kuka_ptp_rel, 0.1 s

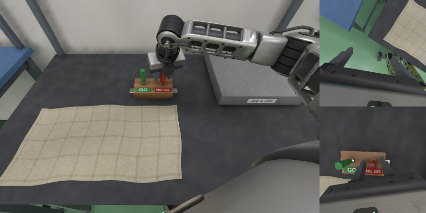R joints 67 47 -73 101 -122 84 -118, 510 -222 66, 31 -5 -95, -17 -99 0, 42. L joints 146 98 -122 122 -86 104 -159, 323 409 226, 17 -2 -98, -10 -99 0, 110. Torso joints 406. Base. Head -24 52. Camera 109 -31 452, 56 -25 -79, -41 -91 0

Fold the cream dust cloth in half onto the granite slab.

R: PTP_REL {A1 1.25, A2 -0.22, A3 0.65, A4 0.38, A5 1.29, A6 1.75, A7 0.28}
L: PTP_REL {A1 -1.03, A2 -1.11, A3 -0.57, A4 1.69, A5 0.39, A6 -1.44, A7 1.78}
L: GRIP(99.0)
